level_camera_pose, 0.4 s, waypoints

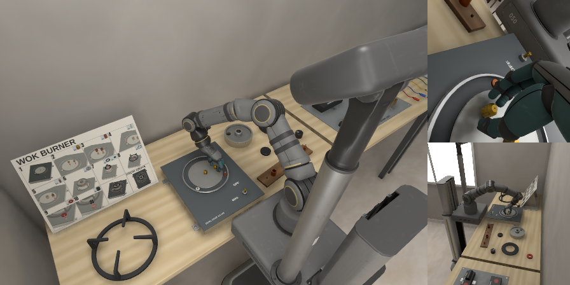R 0 873 736, -1 100 0, 75 0 -66, 25, tips 13 20 104, 20 58 106, 5 58 105. Base. Camera 938, 0 71 71, 100 1 0
R500718434499600500575500434025t500500500i500500500m500500500 B500500500

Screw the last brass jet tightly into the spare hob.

R500719434500600501576501435015t500506500i500494500m500496500
